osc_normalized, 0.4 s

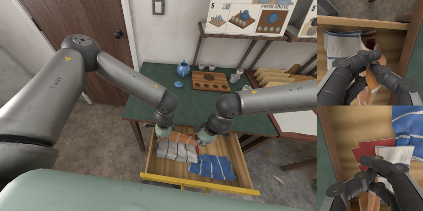R 406 -180 798, 17 0 -99, -99 -1 -17, 0, tips 0 2 141, 23 -7 143, 0 18 148, -23 -4 143. L 415 20 783, 18 0 -98, 98 1 18, 0, tips 0 9 145, 23 7 143, 0 -9 149, -23 3 144. Base. Camera 130 9 1383, 62 8 -78, 13 -99 0

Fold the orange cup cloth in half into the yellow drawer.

[-0.161, -0.001, -0.087, 0.000, 0.000, 0.000, 1.00, 0.000, 0.000, 0.000, 0.000, 0.000, 0.000, 0.000, 0.000, 0.000, 0.000, 0.000, 0.000, -0.142, -0.001, -0.082, 0.000, 0.000, 0.000, 1.00, 0.000, 0.000, 0.000, 0.000, 0.000, 0.000, 0.000, 0.000, 0.000, 0.000, 0.000, 0.000, 0.000, 0.000, 0.000]
